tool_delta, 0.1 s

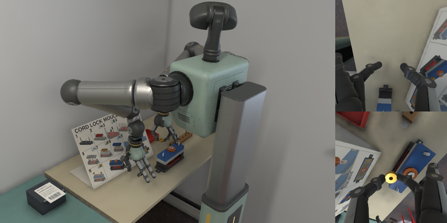R 35 879 1470, 0 100 0, 100 0 -3, 22, tips 0 -21 144, 23 87 141, 0 19 146, -23 80 145. L -86 924 1231, 0 100 0, -80 0 60, 42, tips 0 30 145, 23 -102 129, 0 -29 147, -23 -100 131. Base. Camera 1018, 3 44 90, 100 -8 0

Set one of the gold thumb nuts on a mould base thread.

R449511496499500493485t500509497i500502499m500485494r500501500 L500500500500500500501t500500500i500500500m500500500r500497497 B500500500
